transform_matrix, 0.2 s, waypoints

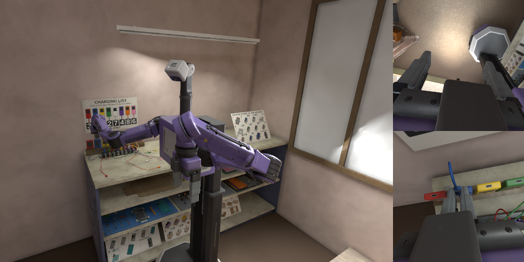R 366 -803 148, -1 -64 -76, -100 2 -1, 11. L 308 463 349, 0 0 -100, 0 -100 0, 94. Base. Camera 635 1026 753, -51 -80 -30, -85 53 4
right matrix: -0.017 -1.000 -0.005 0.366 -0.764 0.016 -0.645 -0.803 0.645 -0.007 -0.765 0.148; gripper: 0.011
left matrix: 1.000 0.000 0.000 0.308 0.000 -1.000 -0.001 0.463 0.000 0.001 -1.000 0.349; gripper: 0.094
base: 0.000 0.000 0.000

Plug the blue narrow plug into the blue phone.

right matrix: -0.017 -1.000 -0.005 0.359 -0.765 0.017 -0.644 -0.803 0.644 -0.007 -0.765 0.149; gripper: 0.000
left matrix: 1.000 0.000 0.000 0.308 0.000 -1.000 0.000 0.463 0.000 0.000 -1.000 0.349
